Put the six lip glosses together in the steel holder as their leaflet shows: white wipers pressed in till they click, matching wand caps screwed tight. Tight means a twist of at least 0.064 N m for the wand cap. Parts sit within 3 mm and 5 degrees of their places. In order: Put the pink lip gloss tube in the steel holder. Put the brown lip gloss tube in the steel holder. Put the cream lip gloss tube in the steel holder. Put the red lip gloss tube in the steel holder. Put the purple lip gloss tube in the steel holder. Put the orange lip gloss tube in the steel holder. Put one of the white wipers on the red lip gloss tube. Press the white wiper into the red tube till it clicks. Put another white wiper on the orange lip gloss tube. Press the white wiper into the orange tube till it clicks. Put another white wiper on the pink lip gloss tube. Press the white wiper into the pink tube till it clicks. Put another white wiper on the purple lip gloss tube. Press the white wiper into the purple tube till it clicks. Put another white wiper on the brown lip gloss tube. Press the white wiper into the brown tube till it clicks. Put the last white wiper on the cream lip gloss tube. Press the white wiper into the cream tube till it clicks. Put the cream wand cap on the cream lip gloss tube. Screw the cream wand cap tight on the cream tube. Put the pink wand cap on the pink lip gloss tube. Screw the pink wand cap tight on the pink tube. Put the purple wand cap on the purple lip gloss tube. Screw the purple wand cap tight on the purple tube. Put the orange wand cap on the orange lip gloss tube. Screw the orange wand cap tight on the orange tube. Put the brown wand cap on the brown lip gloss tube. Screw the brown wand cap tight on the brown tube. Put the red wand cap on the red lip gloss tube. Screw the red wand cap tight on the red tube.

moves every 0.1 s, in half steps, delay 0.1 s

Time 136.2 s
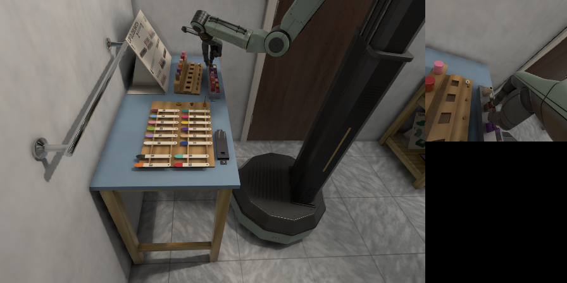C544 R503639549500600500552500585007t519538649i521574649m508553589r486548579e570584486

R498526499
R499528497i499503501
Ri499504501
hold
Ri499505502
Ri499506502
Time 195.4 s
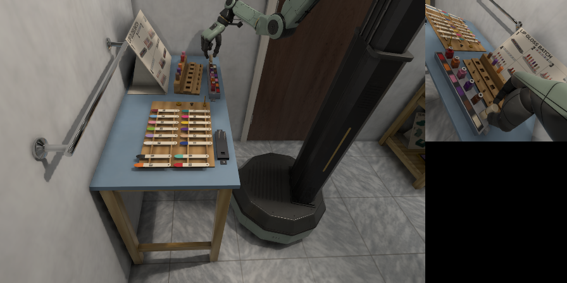C544 R505638566499600501416500446011t520535649i520578650m508552589r487548580e575576515

R501498498499426497500
R499498497499432497500
R501498498499436497500
R501496498499452497500
R498496499499476497500
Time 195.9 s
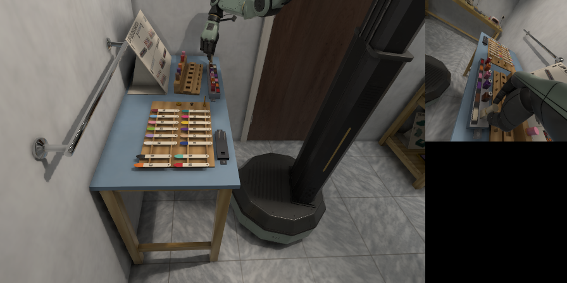C544 R505638566499600500471500404011t520535649i520578650m508552589r487548580e559559530

R500498500
hold
hold
R500500500500504500500t500503500i501496500
R500502500500506500500t500505500i501494500
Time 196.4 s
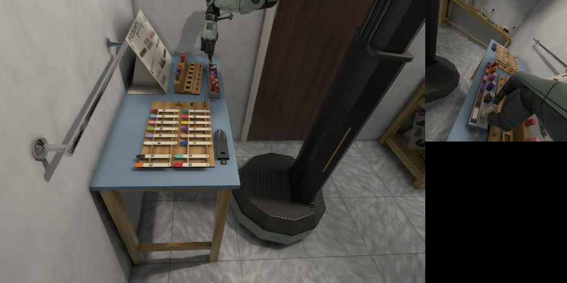C544 R505637565500600500481500402011t520535649i520578650m508552589r487548580e556555532

R502502501500506500500
R502502501500510500500t500501500
R501502498500532500500t500504498i500494498r500500499
R500502500500554500500t501510497i502489496m500500497r500500497
R502502501500562500500t501515495i502485495m500500496r500500496
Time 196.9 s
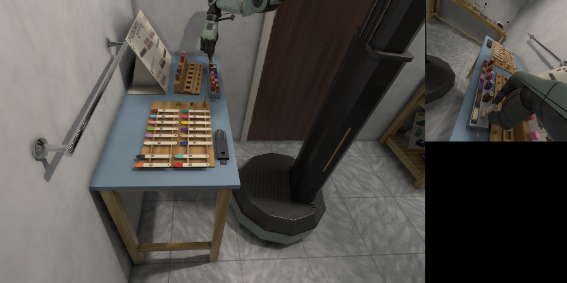C544 R505638566501600500467500406006t519537649i521573650m508552589r487548579e559560530

R500500500501570503500t502515496i502487496
R500500500501578503500t503515496m500500496r500500497
R500500500500580500500m500500496r500500497
R500500500500580500500m500500496r500500497
R502500501501580503500m500500496r500501497
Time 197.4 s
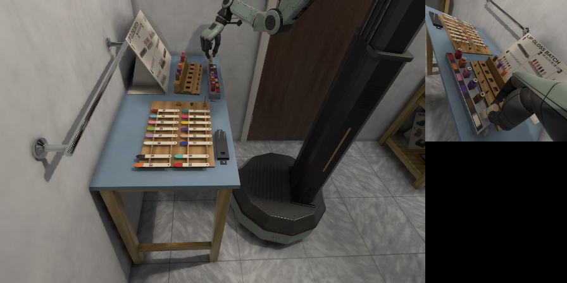C544 R505638566501600500415501448004t519539648i521572650m508553583r487548574e574576515

R503500499501576503500m500500496r500501497
R501500498502572501500
R500500500502568501500m500501497r500501497
R500500500502564501500
R500500500502562501500
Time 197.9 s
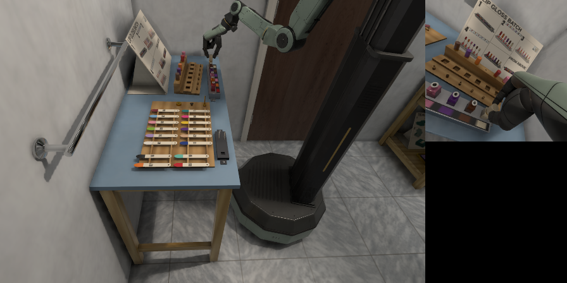C544 R505638566500600499401500516005t519539648i521572650m508553578r487550570e585586497

R500500500502558501500m500501499r500502499
R500500500502556501500
R500500500502556501500
R498500499501556498500
R498500499501556498500
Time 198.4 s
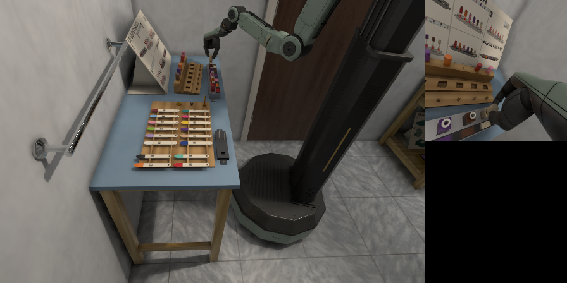C544 R505638566499600499425500566005t519539648i521572650m508554576r486552568e589589487

R498500499502556501500
R501500498502556501500
R501500498501558498500
R498500499501560498500
R498502499501562498500
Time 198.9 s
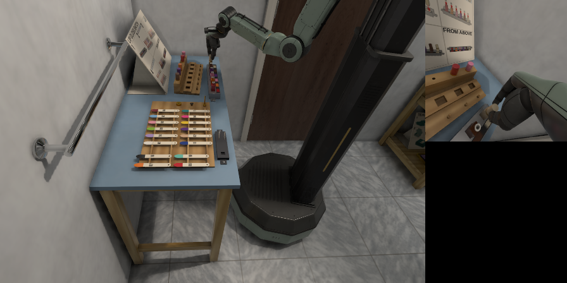C544 R505638566499600500471500596005t519539648i521572650m508554576r486552568e586588485

R498500499499568497500t505514496
R500500500499572497500
R500502500501574498500
R499502497500578500500
R499500497498582499500t508514496
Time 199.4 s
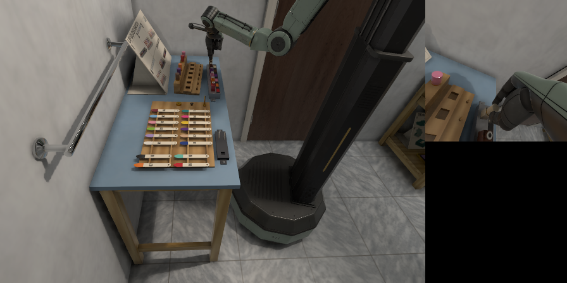C544 R505638566499600501535500594005t516539648i522572650m508554576r486552568e572584490

R498500499497576497500
R497500501499564497500
R497500501499550497500
R497500501498538499500
R498500504498526499500
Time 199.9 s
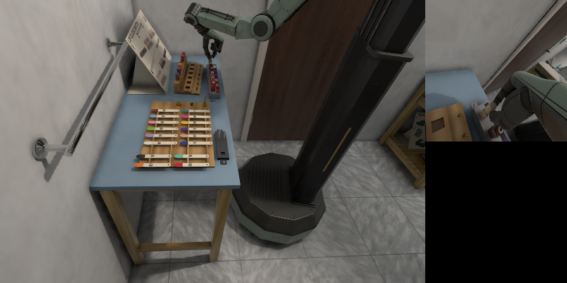C544 R505638565500600501584500554002t518542647i521570650m508554576r486552568e555574500

hold
Rt508512497i502489496
R498500504
Rt507511497
Rt503505499i500495499
R498500506500496500500t499500500i500501500
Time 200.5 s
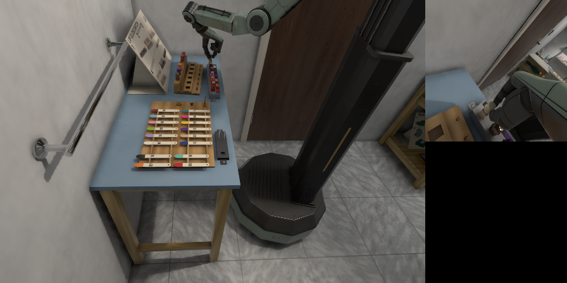C544 R506638565500600500590500544000t519542647i522569649m508554576r486552568e552571503

Rt500499500
R498502504500494500500i500501500
R498500504500478500500t501499500i500501500
R499498502502452501500t502499500i500501500
R499498502502436501500t502498500i500502500
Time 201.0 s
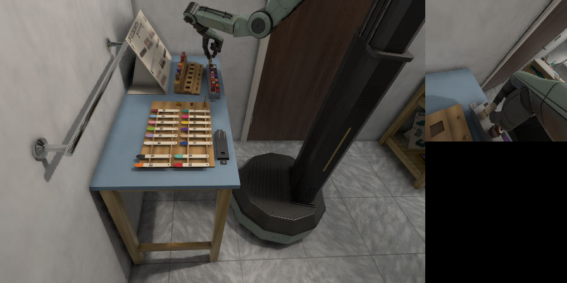C544 R505638566500600500583500556005t516539648i521572650m508554576r486552568e554573501

R500498500500434500500
R500498500500452500500t501499499
R500500500502478501500i499500499
Rt500501500
hold
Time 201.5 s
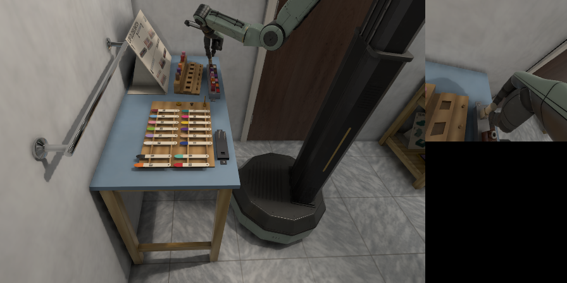C544 R505638566500600500553500585008t518538647i521574649m508554576r486552568e566581493

Rt500498502i499503501m500499503r500499503
R500500500500502500500t501499501i500500501m499498514r500496512
R500500500499504502500t501502501i500498501
R500502500499506502500t501504500i501495500
R500502500500508500500t501504500i501495500
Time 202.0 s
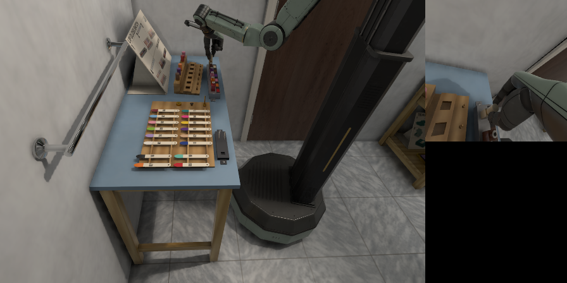C544 R505638566499600500554500584007t519538649i521575650m508552589r487548579e566581493

R500502500500518500500t501503499i501496499
R500502500500534500500t501509498i501491497m500500497r500501497
R500500500498546499500t502515496i502486495m501500496r500500496
R500500500498550499500t502515495i502486495
R500500500499548497500t504516495i502485495m500500496r500500497
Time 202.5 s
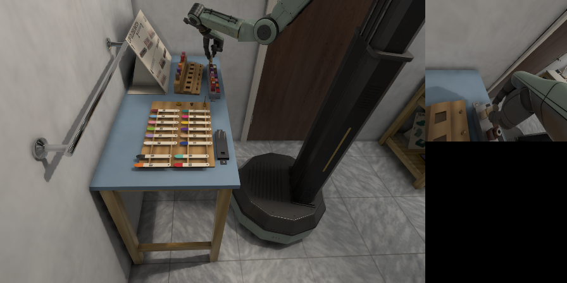C544 R505638566499600500576501564004t517539648i522572650m508553587r486548576e560577497

R501500498501538498500m500500496r500500497
R501500498500524500500t507515496m500500496r500500497
Ri501487496m500500496r500501497
Rt509515496m500500496r500501497
hold
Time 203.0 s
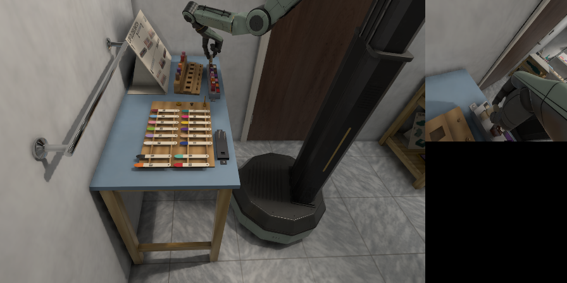C544 R505638566500600501590500544004t514539648i522571650m508553581r486549572e552571503

Rt510515496m500500498r500501497
R501500498500502500500t505507498i501494498r500500499
R498500499500504500500t498500500i501500500m500500501r500500501
R498500499500506500500t498500500
R500500500500506500500t499499500i500501500
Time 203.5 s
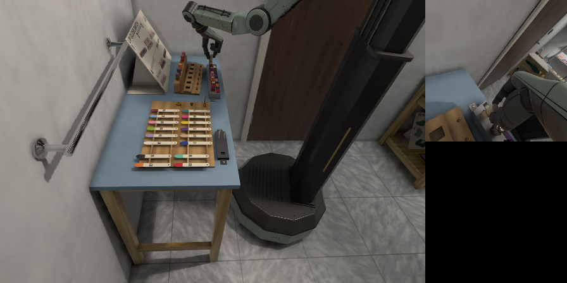C544 R505638565500600501591500542006t515538648i522573650m508553579r486549570e552571503

R500498500t500499500m500500501
R500494500t500498500i499501500
R497486501500490500500t501495500i499505500m500500501r500499501
R497478501500472500500t503496500i499505500m500499504r500499505
R488474502500454500500t504497500m500500506r500499506
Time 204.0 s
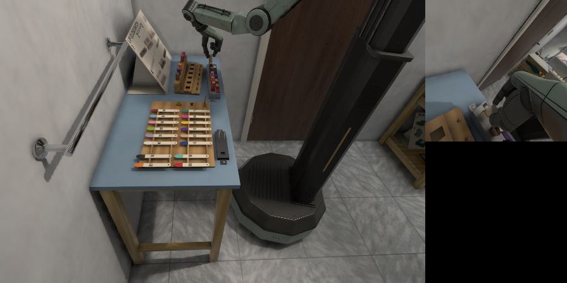C544 R505636566500600500589500546011t515534648i521576650m508553581r486549572e552571503

R476476505500440500500i499502500m500500506r500500506
R459484511500432500500t502500500m500501505r500500504
R443496513500430500500t502500500
R433502515502430501500m499500502
R430506516502430501500r500500501
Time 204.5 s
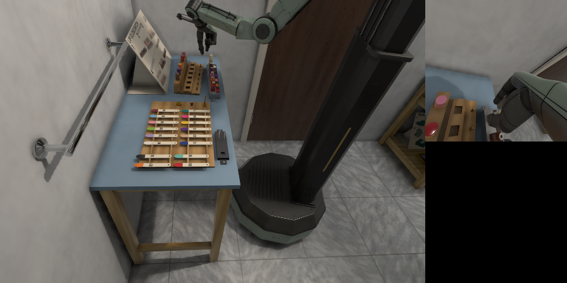C544 R494632568500600499547500588014t519533648i520580650m508553588r487548579e558576497

R431506515501430503500m500500501
R433504515501430503500m500500501
R433504515501430503500
R432504517501432503500
R442504515500440504500
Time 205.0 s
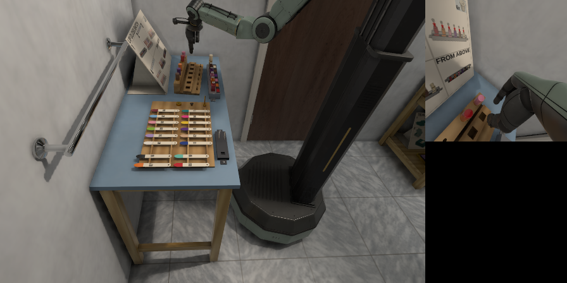C544 R475633572501600500481500598014t519533648i520580650m508552590r486548580e558576498

R454502511498454504500
R474502506499472502500
R490500504501488503500
hold
hold
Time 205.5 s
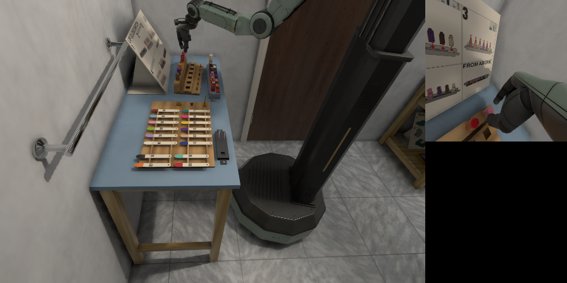C544 R467634574501600500452500588014t519533648i520580650m508552590r486548580e556574502

R500514500
R498526499
R498526499499500502500
R500520500
R503512499
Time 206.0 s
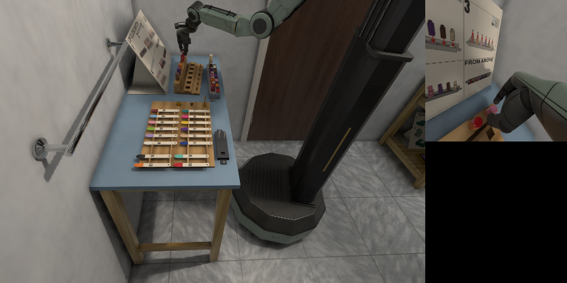C544 R466638574500600500452500588014t519533648i520580650m508552590r486548580e556574502

hold
R500500500
hold
Rt500501500i500498500
R500500500t500504500i501495500
R500502500i501495500
R500502500500498500500t500504500i501495500
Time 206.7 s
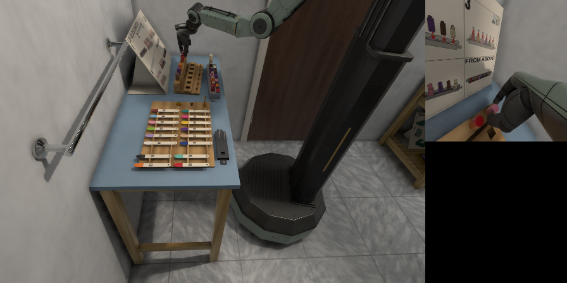C544 R467640574500600500452500588010t520535648i521577650m508552590r486548580e556574502

Rt500503500i500495500
Rt500503500i500495500
R500500500500502500500t500501500i500497499
Rt500506498i501493497m500500498r500500498
Rt501511497i502489496m500499496r500500496
